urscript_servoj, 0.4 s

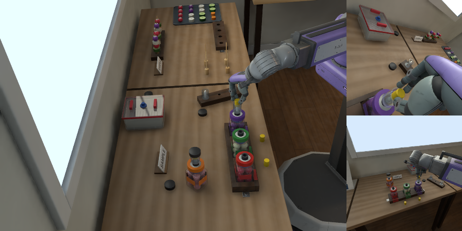R joints -16 99 39 -38 -98 86, 587 41 187, 1 0 -100, 26 -97 0, 16, tips 15 32 122, 24 63 123, 6 62 123, -8 29 65, -17 31 56. Torso joints 684. Base. Camera 1130 1054 1071, -21 -74 -64, -93 34 -9
servoj([-0.2849, 1.7318, 0.039, -0.6566, -1.7079, 1.4945])
rq_move(211)
set_thumb([0.015, 0.032, 0.122])
set_index([0.024, 0.063, 0.123])
set_middle([0.006, 0.062, 0.123])
set_ring([-0.008, 0.029, 0.065])
set_little([-0.017, 0.031, 0.056])
set_torso([0.684])
set_base([0.000, 0.000, 0.0000])

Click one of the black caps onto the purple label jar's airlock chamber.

servoj([-0.2817, 1.7467, 0.040, -0.6577, -1.7178, 1.4829])
rq_move(130)
set_thumb([0.015, 0.016, 0.122])
set_index([0.024, 0.079, 0.123])
set_middle([0.006, 0.079, 0.123])
set_ring([-0.008, 0.029, 0.072])
set_little([-0.018, 0.031, 0.065])
